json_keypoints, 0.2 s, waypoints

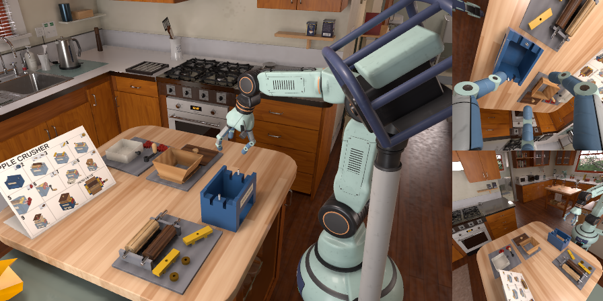R 360 -172 1261, 29 -13 -95, 92 -23 31, 80, tips 0 -48 147, 41 24 147, -41 24 146. Base. Camera 176 869 1845, 17 -85 -50, -98 -19 -1
{"arm": {"points": [325.8, -155.9, 1374.9, 314.3, -160.1, 1245.6, 406.1, -183.1, 1276.5], "thumb": [0.0, -48.1, 146.8], "index": [41.3, 23.7, 146.9], "middle": [-41.3, 23.8, 146.4]}, "base": [0.0, 0.0, 0.000]}

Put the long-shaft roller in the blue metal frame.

{"arm": {"points": [324.8, -157.0, 1375.0, 313.2, -161.2, 1245.6, 405.4, -184.4, 1276.7], "thumb": [0.0, -48.4, 147.1], "index": [41.5, 24.0, 146.9], "middle": [-41.6, 23.9, 146.9]}, "base": [9.6, 7.2, -0.037]}
